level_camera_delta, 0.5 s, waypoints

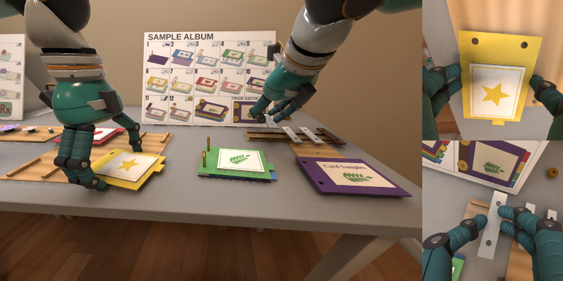R 140 122 328, 5 80 60, 95 -22 21, 14, tips 0 -15 145, 12 14 146, -12 17 147. L -178 170 210, 0 100 -1, 23 1 97, 86, tips 0 56 145, 12 -47 147, -12 -47 147. Base. Head -3 30. Camera 189, 0 50 87, 100 0 0

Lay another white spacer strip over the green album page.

R384488431499505499496t500502499i500500500m500497499 L500500500500500500485t500493501i500505500m500504500 B500500500
